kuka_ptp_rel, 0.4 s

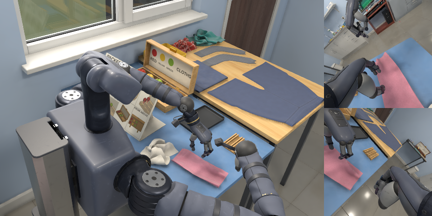R joints 80 58 -85 113 -119 58 -140, 546 -201 140, 0 0 -100, 93 36 0, 0, tips 21 44 80, 17 48 124, 6 44 74, -10 41 66, -23 38 59. L joints 86 29 -102 91 97 -41 -18, 532 3 82, 0 0 -100, -26 97 0, 39, tips 15 -21 124, 23 -75 125, 6 -75 125, -10 -40 66, -22 -39 59. Torso joints 638. Base. Camera -279 -627 1061, 54 59 -60, 77 -63 7

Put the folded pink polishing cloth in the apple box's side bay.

R: PTP_REL {A1 0.32, A2 0.04, A3 0.15, A4 0.09, A5 0.38, A6 0.31, A7 -0.12}
L: PTP_REL {A1 -0.97, A2 -2.86, A3 -2.02, A4 -2.14, A5 -0.94, A6 2.54, A7 0.92}
L: GRIP(45.7)
L: SET_middle({middle_x 0.0, middle_y 0.2, middle_z -1.2})
L: SET_ring({ring_x 0.0, ring_y 0.1, ring_z 1.1})
SET_torso({t1 -3.0})
